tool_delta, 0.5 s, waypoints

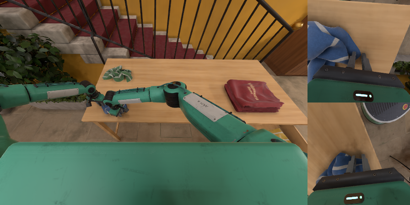R -247 698 344, 1 100 2, -30 2 -95, 19. L -413 700 425, 1 100 -1, -99 1 14, 19. Base. Head 0 57. Camera 1533, 0 84 54, 100 0 0

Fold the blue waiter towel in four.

R500493508498501500489 L500494504499500498489 B500500500 E500500
